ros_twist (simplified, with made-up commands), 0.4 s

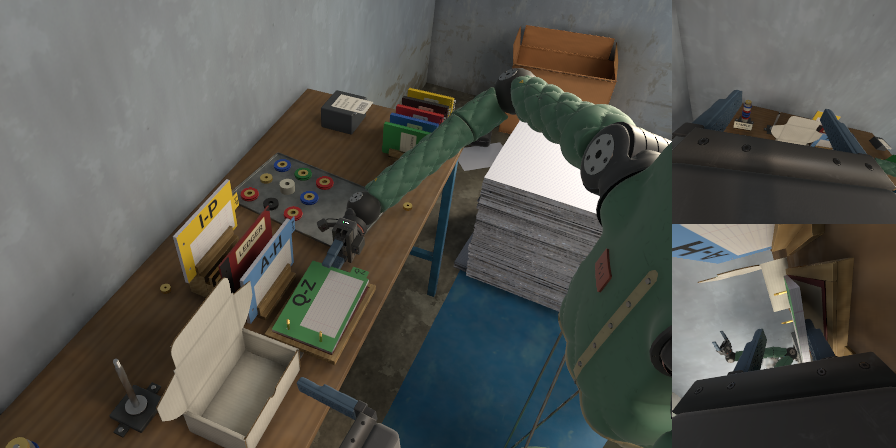R 627 -318 60, 37 92 -13, -5 -12 -99, 52. L 629 321 507, 88 -48 -7, -47 -88 12, 110. Base. Camera 543 626 1116, 5 -72 -69, -100 -6 -1

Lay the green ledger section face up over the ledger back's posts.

right_twist: {linear: {x: -0.012, y: -0.035, z: 0.001}, angular: {x: 0.00, y: 0.00, z: 0.00}}
right_gripper: {position: 0.057}
left_twist: {linear: {x: 0.001, y: 0.000, z: -0.001}, angular: {x: 0.00, y: 0.00, z: 0.00}}
left_gripper: {position: 0.110}
cmd_vel: {linear: {x: 0.000, y: 0.000}, angular: {z: 0.000}}
